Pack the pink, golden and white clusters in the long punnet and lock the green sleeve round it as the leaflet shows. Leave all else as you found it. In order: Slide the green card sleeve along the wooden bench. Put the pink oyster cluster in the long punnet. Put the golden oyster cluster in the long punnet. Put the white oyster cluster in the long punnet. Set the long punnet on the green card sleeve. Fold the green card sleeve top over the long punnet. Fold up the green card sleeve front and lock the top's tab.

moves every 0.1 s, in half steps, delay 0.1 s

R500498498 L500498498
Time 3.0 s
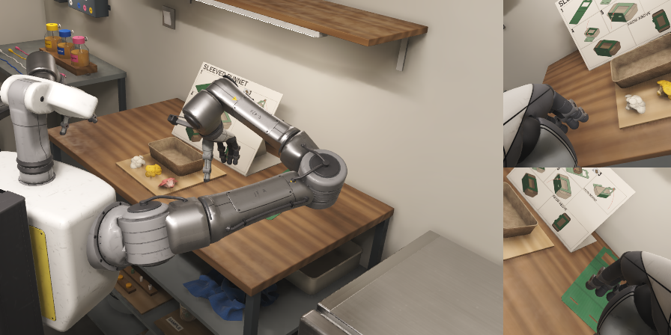C528 R484682580500600500543500590104t509490633i525612635m507613635r489613631e545648509 L375683636500600500457500410104t509510633i525388635m506387635r489387631e293680587

B501504498
B505514494
R500498498 L500498498 B510528488
B515541482
B519550477
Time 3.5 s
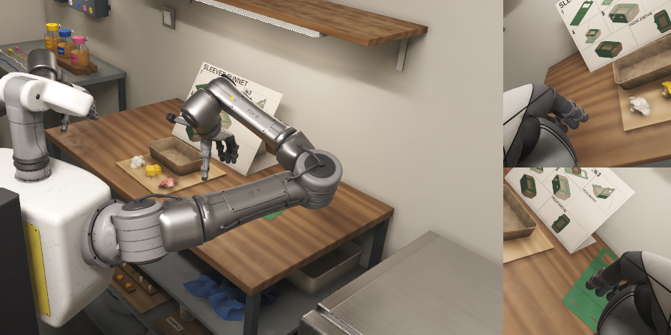C528 R483682581500600500544500590104t509490633i525612635m507613635r489613631e541648510 L375682640500600500456500410104t509510633i525388635m506387635r489387631e291680593

B522556475
B522558474
B521555475
B518549478
B515540482
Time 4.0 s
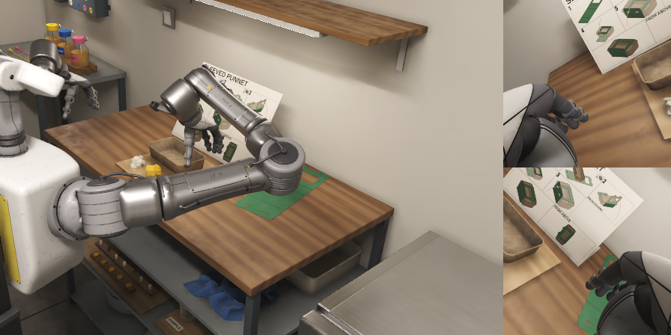C528 R470682598500600500553500585104t509490633i525612635m507613635r489613631e524648519 L368683667500600499447500415104t509510633i525388635m506387635r489387631e282680624

B510527487
B505513494
hold
hold
hold
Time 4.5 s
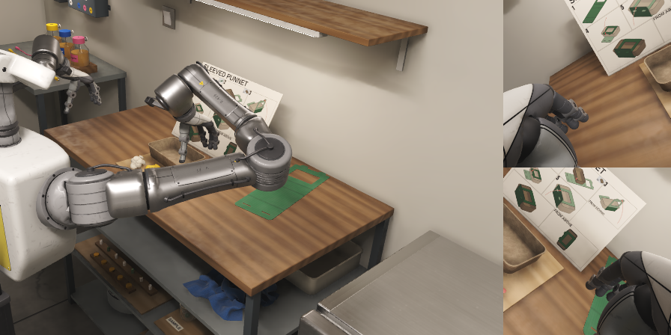C528 R467682603500600500555500583104t509490633i525612635m507613635r489613631e517648523 L367683675500600500445500417104t509510633i525388635m506387635r489387631e279680638

R496500503
hold
hold
hold
hold
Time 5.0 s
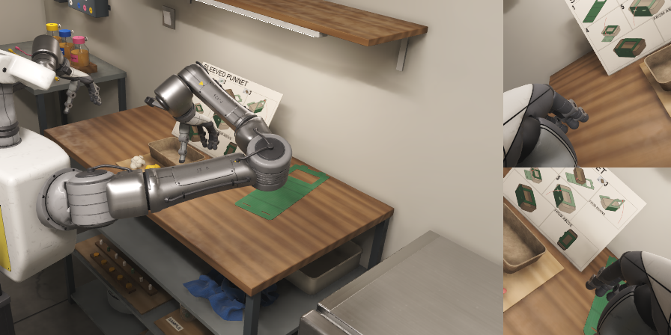C528 R467682603500600500555500583104t509490633i525612635m507613635r489613631e517648524 L367683675500600500445500417104t509510633i525388635m506387635r489387631e279680638

hold
hold
R500498498 L500496498
R500492498e500496502 L500490498e504494501
R499482496e500484502 L499480496e504484501
R499470496e500474500 L499470496e502474502
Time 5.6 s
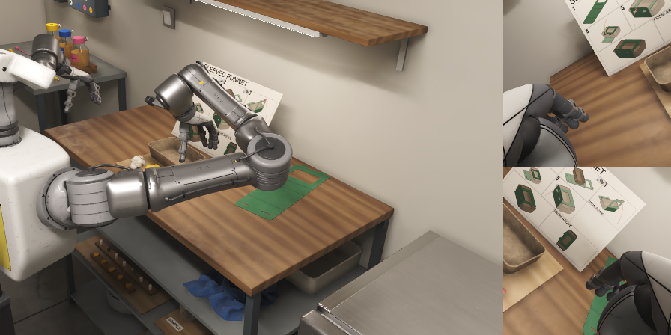C528 R467682603500600500555500583104t509490633i525612635m507613635r489613631e517647524 L367682675500600500445500417104t509510633i525388635m506387635r489387631e279679638

R499462496e500468500 L499462496e505466503
R502452498e500460502 L500454498e505460505
R502450498e500458502 L502450498e507456503
R500450498e500456502 L499448496e505454503
R499454496e500458502 L499452496e504456501
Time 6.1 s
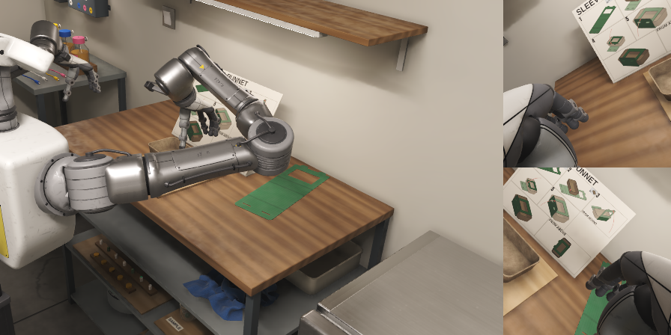C528 R467671603500600500555500583104t509490633i525612635m507613635r489613631e516638524 L367672675500600500445500417104t509510633i525388635m506387635r489387631e280670638

R499454496e500458500 L500452498e504456501
R500454498e500458500 L500454498e504456501
R502458498e500460502 L499456496e504460501
R502454498e500458500 L499454496e504458501
R499454496e500458502 L502454498e504456501
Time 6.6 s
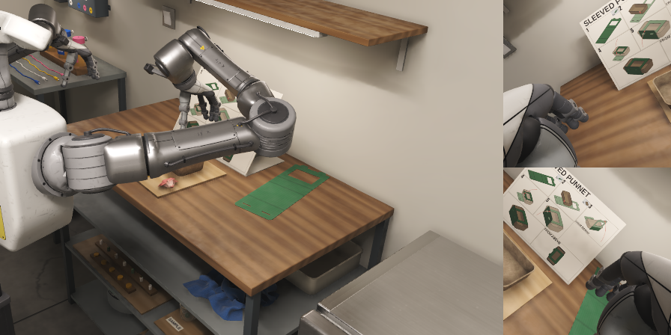C528 R467660603500600500555500583104t509490633i525612635m507613635r489613631e516626524 L367660675500600500445500417104t509510633i525388635m506387635r489387631e280658638

R499450496e500454502 L502450498e505454503
R499452496e500454502 L499450496e504454501
R500450498e500454502 L499450496e502454502
R500454498e500456502 L499452496e502456502
R500454498e500458500 L500454498e504456501
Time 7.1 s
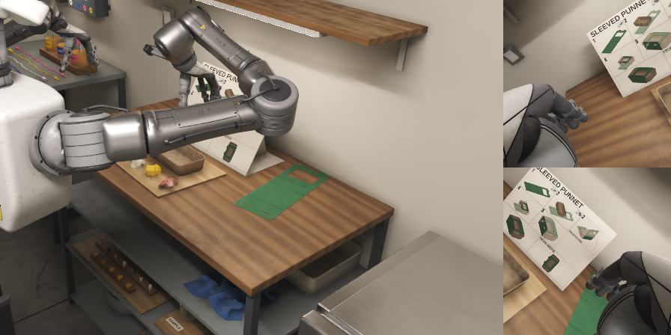C528 R467646603500600500555500583104t509490633i525612635m507613635r489613631e516614524 L367647675500600500445500417104t509510633i525388635m506387635r489387631e280646638

R501456496e500460500 L500456498e504458501
R501452496e500458500 L499452496e504456501
R499452496e500456502 L501452496e504456501
R499452496e500456502 L501452496e505454503
R499454496e500458502 L499454496e505456503
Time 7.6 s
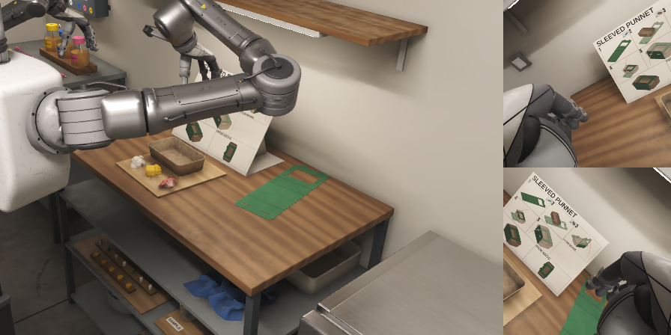C528 R467635603500600500555500583104t509490633i525612635m507613635r489613631e516602524 L367636675500600500445500417104t509510633i525388635m506387635r489387631e279634638

R502456498e500460500 L499454496e505460503
R500462498e500464502 L500460498e504464501
R499466496e500466502 L500464498e502466500
R499472496e502470500 L499472496e502470500
R501482496e500482500 L499482496e502482500
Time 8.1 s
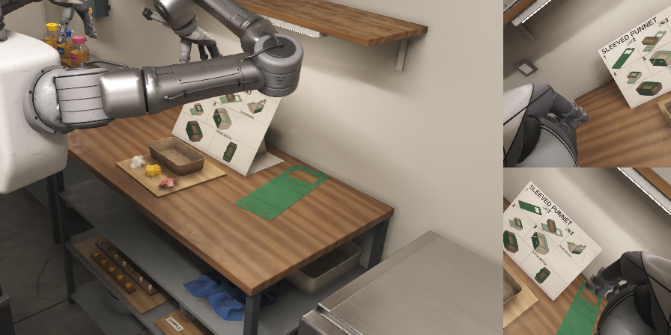C528 R467624603500600500555500583104t509490633i525612635m507613635r489613631e516591524 L367625675500600500445500417104t509510633i525388635m506387635r489387631e279623638

hold
R500496498 L502494498
hold
hold
hold
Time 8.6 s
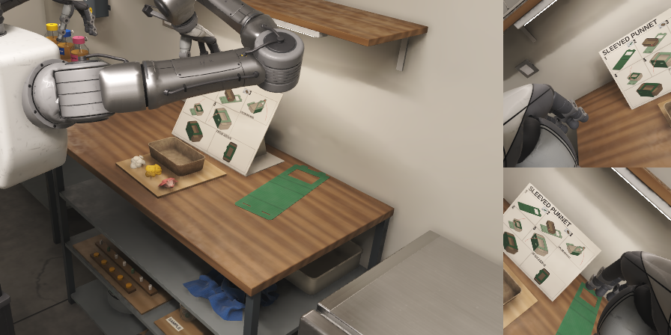C528 R467623603500600500555500583104t509490633i525612635m507613635r489613631e517588524 L367624675500600500445500417104t509510633i525388635m506387635r489387631e279621638

hold
R497500494501500504500
R487506492500500510500
R474514488497500521500e503508493
R459520482497502531500e504508489
R446522476495504541500e508516485 L499498496
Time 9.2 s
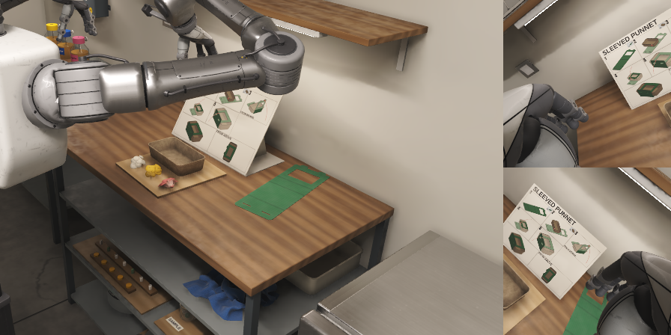C528 R465624603495600500555503583104t509490633i525612635m507613635r489613631e517589523 L367624675500600500445500417104t509510633i525388635m506387635r489387631e279621638

R432520468493506554500e509528480
R421514464490510564500e512534474
R413502461486516577500e509532470
R406484460480524586500e513536466
R409466464473532596500e510538464 Le505500503
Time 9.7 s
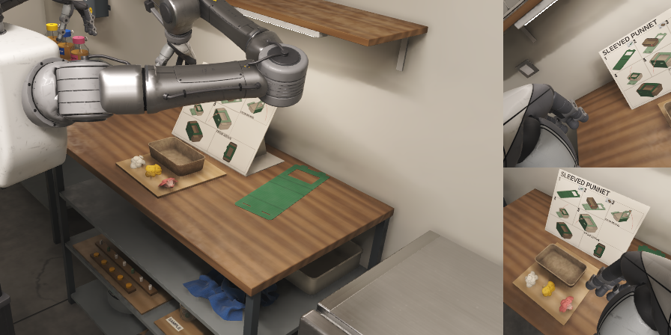C528 R443628595445584494551538577104t509490633i525612635m507613635r489613631e519595518 L367624675500600500445500417104t509510633i525388635m506387635r489387631e279620638

R419442473466540603500e512538460
R439422486457548610500e509540456
R464404504450554616500e507544454
R496398525440560619500e506542450
R534402545431566623500e504542449
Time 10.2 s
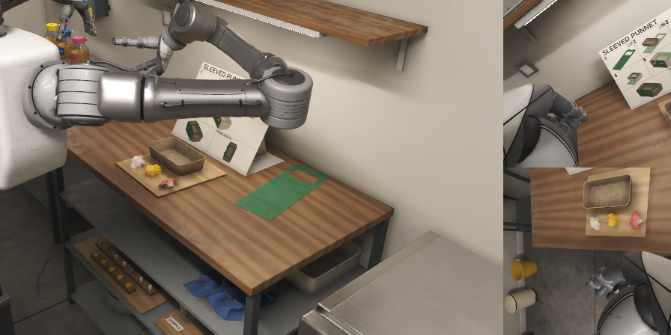C528 R423609591401507511511591541104t509490633i525612635m507613635r489613631e522603507 L367624675500600500445500417104t509510633i525388635m506387635r489387631e279620638

R573422563423570624500e502544449
R607454576417570625500e500540451
R636496579411570624500e498538452
R656542572408570622500e496538450
R661588555406572619500
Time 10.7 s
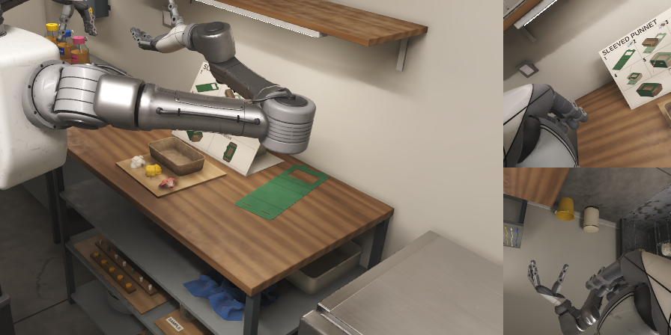C528 R445591611459456580425566497104t509490633i525612635m507613635r489613631e522611494 L367624675500600500445500417104t509510633i525388635m506387635r489387631e279620638

R653632532405572613500
R638662504408570606500
R617680475409568600500e493522457
R591686449413566591500e493518459
R561684425416562582500e494512462
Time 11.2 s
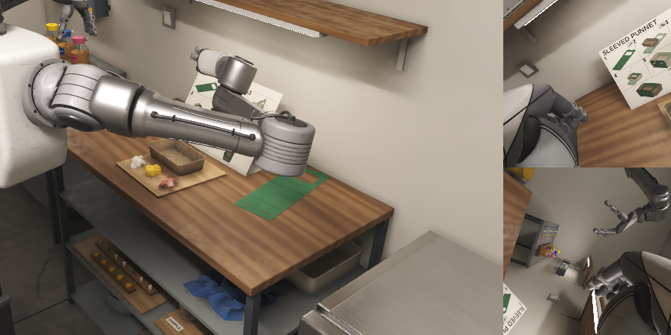C528 R486628618528534590408483536104t509490633i525612635m507613635r489613631e521617481 L367624675500600500445500417104t509510633i525388635m506387635r489387631e279620638

R540668410423560573500e493510471
R521648401429554562500e494508473
R506624402435546551500e495506479
R495600408444538541500
R489576421455530534500
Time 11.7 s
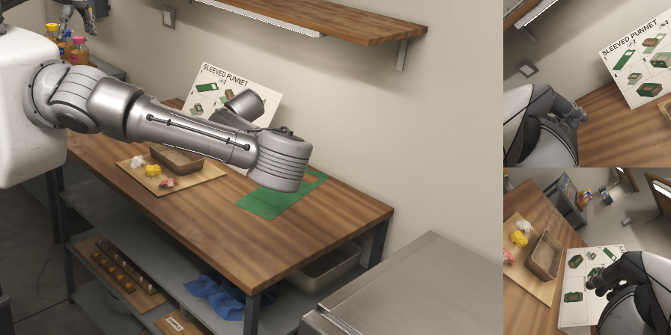C528 R495673594517594530455480587104t509490633i525612635m507613635r489613631e519620472 L367623675500600500445500417104t509510633i525388635m506387635r489387631e279620638

R487554435464524526500
R489534455474516516500e499504496
R494516475485508508500
R496506490494504503500
hold
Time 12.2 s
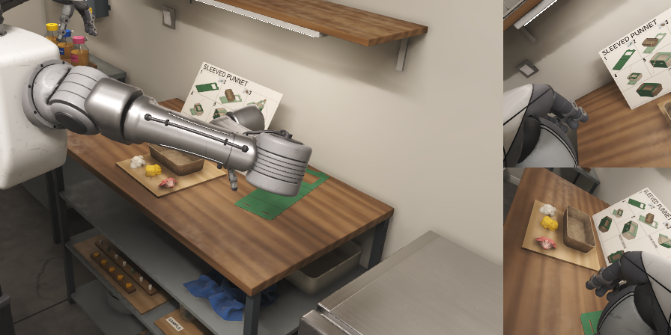C528 R493687578500600501474499597104t509490633i525612635m507613635r489613631e519620469 L367624675500600500445500417104t509510633i525388635m506387635r489387631e279620638

hold
R500496498
hold
hold
Rt499496498i500506497m500503498r500501500
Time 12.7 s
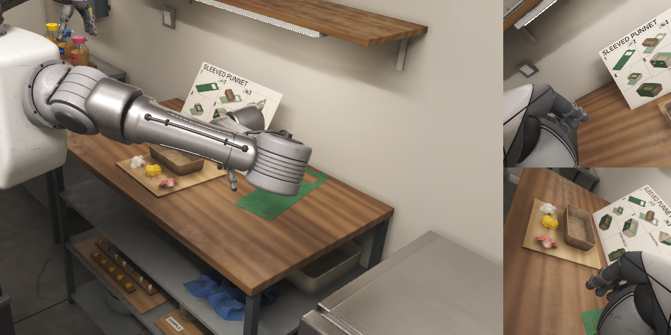C528 R492687578500600500475500597104t509490633i525612635m507613635r489613631e519620469 L367624675500600500445500417104t509510633i525388635m506387635r489387631e279620638

Rt498486494i500517491m500512494r500507496
Rt497478488i500523485m500518488r500518489
Rt498477485i500523481m500524482r500525482
Rt498484488m500516486r500522482
Ri500508491m500512489
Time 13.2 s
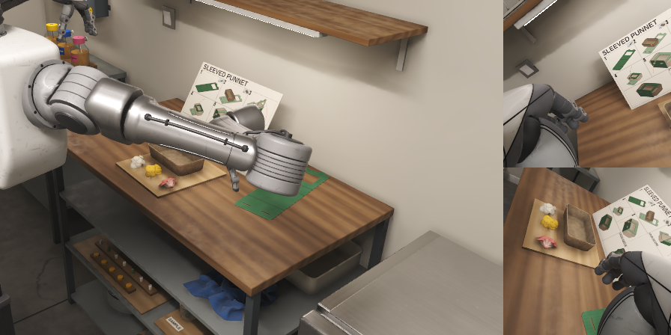C528 R493687578500600500475500597104t507478626i525637618m507635620r489634618e519620469 L367624675500600500445500417104t509510633i525388635m506387635r489387631e279620638

Rr500505494
Rt500496495
Rt500501500i500499500m500499500r500499501
R508506511500496500500t501509508i500496504m500495504r500495505
R523514531500488500500t501510509i500492508m500492508r500492508
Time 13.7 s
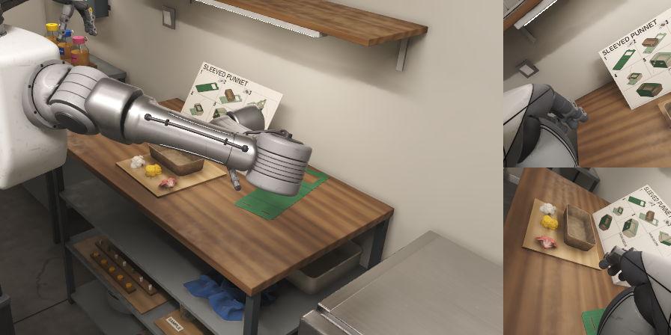C528 R493687578500600500475500597104t506462616i525641612m507642613r489642610e519620469 L367624675500600500445500417104t509510633i525388635m506387635r489387631e279620638

R539524554500482500500t501509508i500490510m500490510r500490509
R552530571500476500500t501508504i500489509m500489509r500489509
R559534578502474500500t501509503i500489508m500489508r500489508
R561532579502474500500t501509503i500491506m500495504r500495504
R559532580502474498500i500496503m500496503r500495504
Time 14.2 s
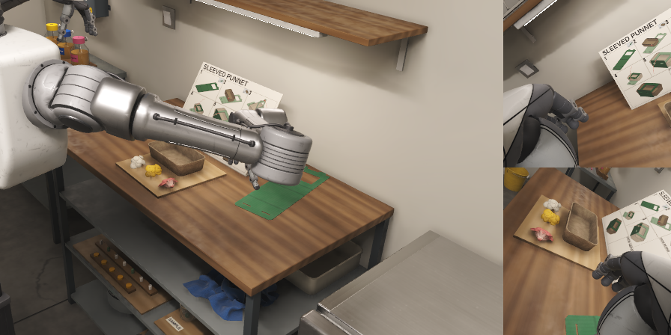C528 R503694592499600500459500591104t507475626i525628625m507628625r489628622e520623485 L367624675500600500445500417104t509510633i525388635m506387635r489387631e279620638

R557532580502472498500i500496503m500496503r500496503
R557536576502474498500t499499500i500498501m500498501
R556540572502476498500t498511504i500487505m500492503
R541548552502482498500t500497498i500499501m500498501
R518552523
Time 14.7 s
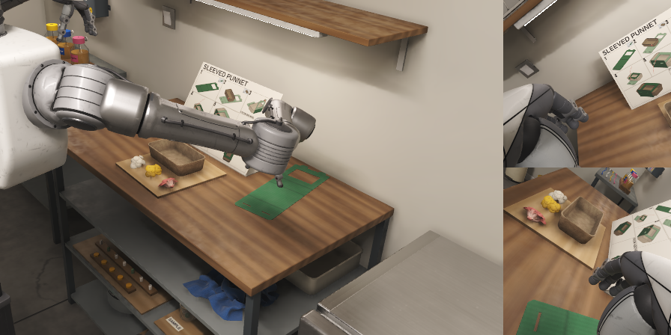C528 R520705615499600500437499578104t508485631i525616631m507620630r489622626e516632513 L367624675500600500445500417104t509510633i525388635m506387635r489387631e279620638

R504540501
R501518494t500499499m500501500
R501502494500500498500t499513504i500492503m500496501
Rt500501500i500501500m500501500
Rt500499500i500502499m500501500
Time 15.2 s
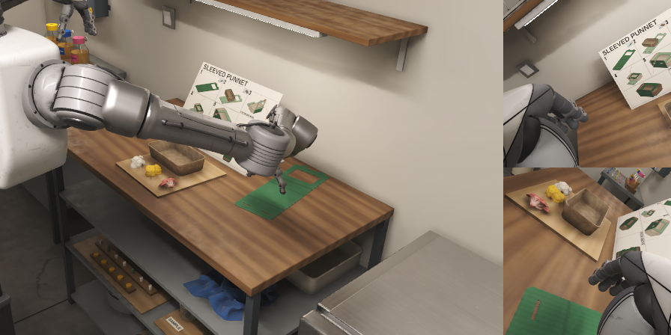C528 R521712616500600500436499576104t508486630i525617632m507619631r489622627e512636520 L367623674500600500445500417104t509510633i525388635m506387635r489387631e279620638

R502514498
R502538498
R501556496
R501564496502500500500e475530532
R503556495
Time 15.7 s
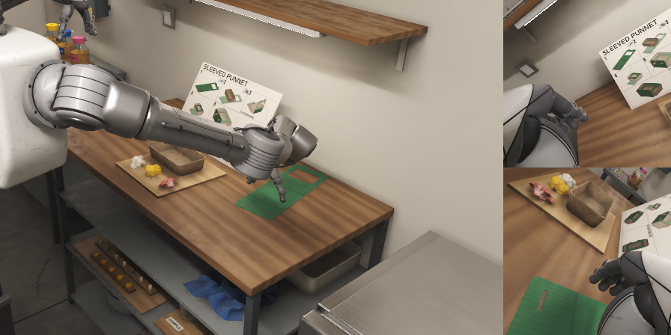C528 R522720616500600500436500576104t508482628i525621630m507621631r489622627e510640522 L367624675500600500445500417104t509510633i525388635m506387635r489387631e279620638

R502544498502500500500
R491526495
R480508489
R467506481
R455506475
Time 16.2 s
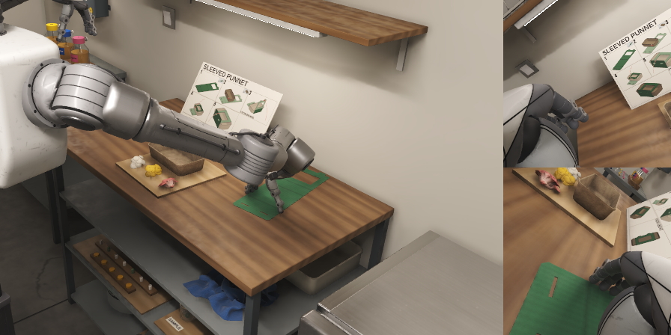C528 R520728615499600502436498577104t508481628i525621630m506622630r489622627e507645524 L367624675500600500445500417104t509510633i525388635m506387635r489387631e279620638

R440506469498502500500
R425504463498508500500t500501500
R416504459498512500500e517496441
R414506457498518500500t500501500m502499501
R414506457498522502500t500501500
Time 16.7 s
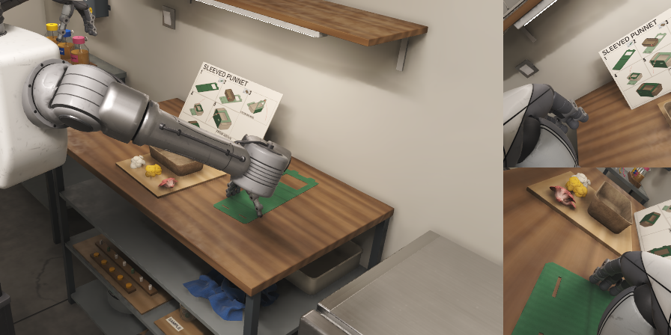C528 R503728608500600501441499581104t508481628i525621630m505622630r489622627e511644510 L367624675500600500445500417104t509510633i525388635m506387635r489387631e279620638

R412506458498526502500m502498501
R410506460498530502500
R410506460498534502500t500501500m502497501
R412506459500536500500
R414506459500538500500
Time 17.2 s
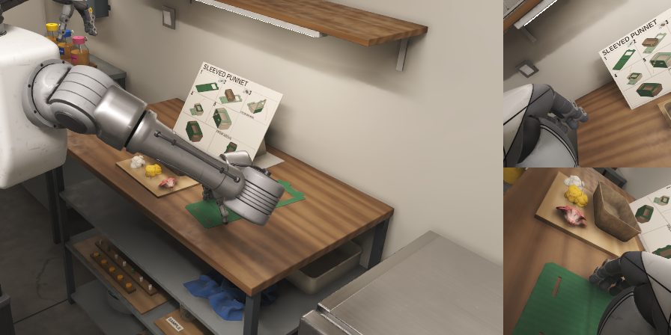C528 R482728599500600501465499594104t508481628i525622630m506623630r489622627e509652494 L367624675500600500445500417104t509510633i525388635m506387635r489387631e279620638

R415506461498540500500m502496502
R415504461498540500500
R421504464500540500500t500501501
R434504468500540500500m501495502
R449504474498538500500
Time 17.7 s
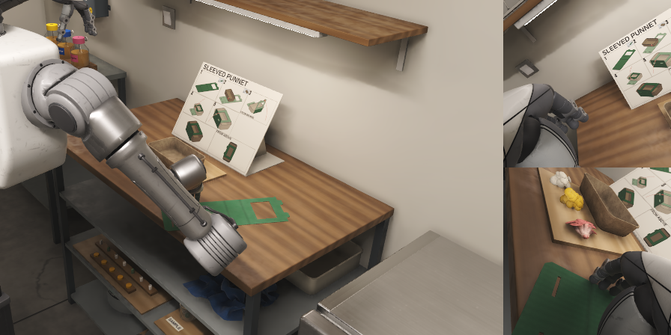C528 R462728590501600502499498600104t508481628i525621630m507622631r489622627e491674480 L367624675500600500445500417104t509510633i525388635m506387635r489387631e279620638

R460504480498540500500
R476506488500540500500m500495501
R489506494500540500500
R497504496498540500500
R502504498498540500500
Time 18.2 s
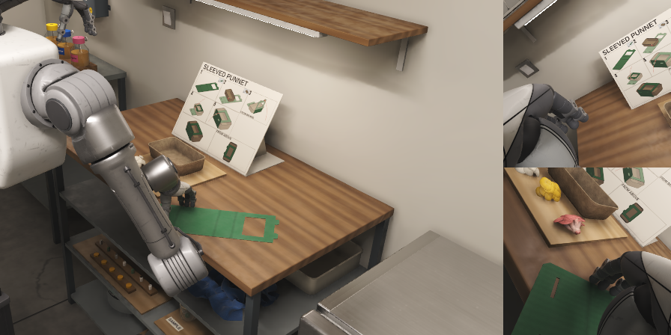C528 R455728587501600502530498595104t508481628i525621630m508621631r489622627e472688478 L367624675500600500445500417104t509510633i525388635m506387635r489387631e279620638

R502506498500540500500
R502506498500540500500m498496501
R501504496500542500500t500503501m497496501
R501504496500542500500
R502504498500540500500e454516528
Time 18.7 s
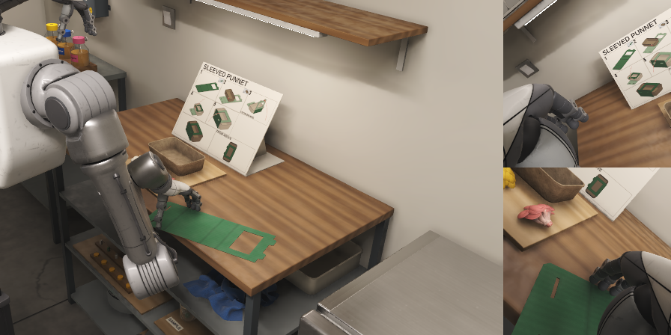C528 R455728587501600502564498577104t508481628i525621630m507621630r489622627e458695481 L367624675500600500445500417104t509510633i525388635m506387635r489387631e279620638

R502504498500540500500
R502504498500538500500
R502504498500534500500t500504501
R502504498500526500500
R502504498500520500500
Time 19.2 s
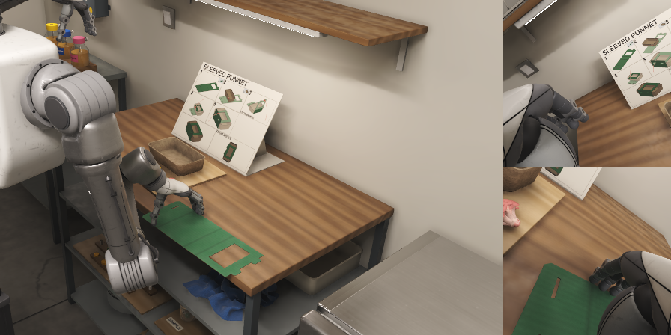C528 R456728587502600501585498553104t508481628i525621630m506621630r489622627e446698487 L367624675500600500445500417104t509510633i525388635m506387635r489387631e279620638

R502504498500512500500
R499504496500506500500
hold
hold
R502504498m499494502
R502504498500498500500
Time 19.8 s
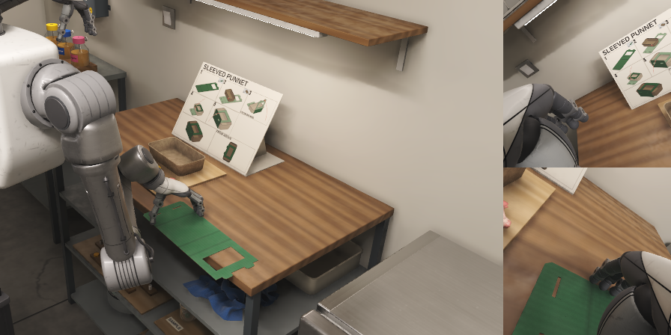C528 R456728587502600500588498548104t508482628i525621630m506622630r489622627e443699490 L367624675500600500445500417104t509510633i525388635m506387635r489387631e279620638

R502504498500494500500
R502504498502492502500m500494502
R504504499502492502500m501494502
Rm502494502
hold
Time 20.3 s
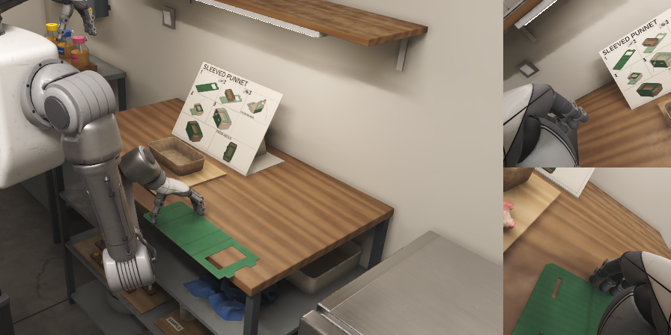C528 R456728588502600501585498552104t508482628i525621630m505620631r489622627e444699489 L367624675500600500445500417104t509510633i525388635m506387635r489387631e279620638

Rt500502501m502495501
Rm503496501
hold
Lr500502500
Lr499521500
Rm502497501 Li501500500r499555485
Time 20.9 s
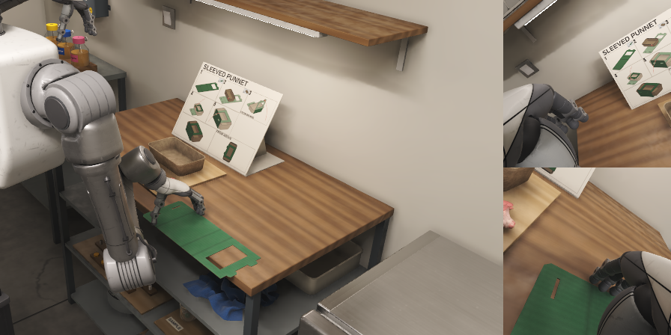C528 R456728588502600501585498552104t508481628i525621630m506620631r489622627e445699489 L367624675500600500445500417104t509510633i525388635m506387635r489388631e279620638

Lr500563458
Lr501544444
Rm502498501 Lr502516457
hold
Lr501500494
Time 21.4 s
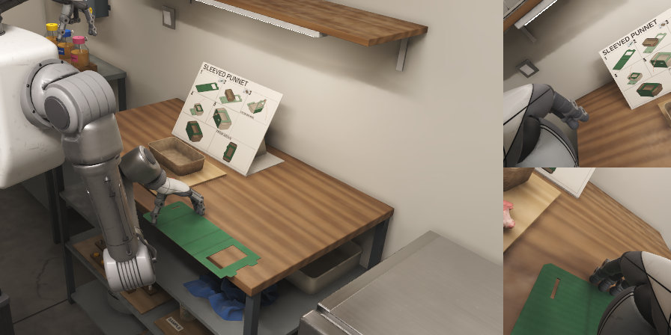C528 R456728588502600501585498552104t508481628i525621630m507620631r489622627e445699489 L367624675500600500445500417104t509510633i526388635m506387635r489457575e279620638

L505500495t501496501i500502501m500502500
R500502498m501498501 L520516485500494500500t501493501i500506501m500505500
R500500498m501499501 L536534472500488500500t502491500i500509500m500508500
R500494498 L552550461500482500500t502490500i500508499m500510500e535520515
R502486498 L563560453502478500500t502490500i500505498m500511500e546514519
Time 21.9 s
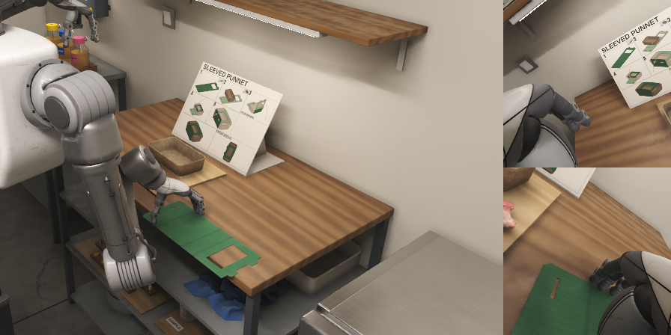C528 R456728588502600501585498552104t508482628i525621630m507620631r489622627e444699489 L372629671500600500450500414090t510501634i526397637m506394635r490457572e282622639

R501470496m500499500e510498511 L569564448502478500500t502490500i500505499m500511500e552510522
R503452493t500499499m499501499e512496512 L569566448500478500500t501496500i500507500m500511500e560510523
R510442476502496498500t500498499m499502499e517496493 L567566449500476500500t501496500m500505500e565502524
R523444452505494493500e526494461 L569566448500476500500t501496500i500506500m500504500e569492527
R537464425509490491500e535488417 L568566446500478500500t500497500i500502500e575484526
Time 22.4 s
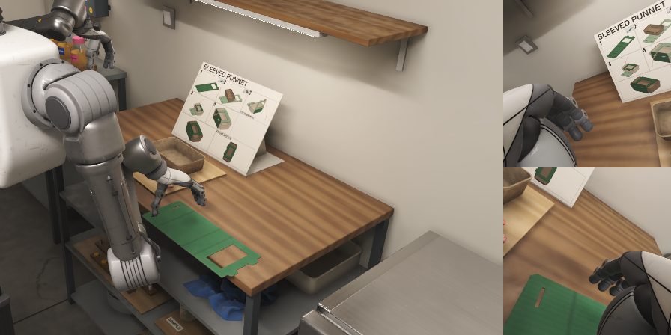C528 R457718585503600502584497554104t508482628i525621630m507621631r489622627e447698489 L389646660500600500469500405068t512491634i526406635m506408635r490457572e296625645

R546484407511488490500e540476382 L568566446500478500500t501485499i500508500m500509499r500500497e583484525
R548494399510486488500e540462362 L568566446500476500500t500499500i500503500m500501500r499500500e591486522
R550496399510486488500e539450356 L567566449500476500500e598484519
R551496401510486488500e535436355 L567566451500478500500r500500501e604484514
R549498401510486488500e529422355 L565568453500478500500i500499500e608482507
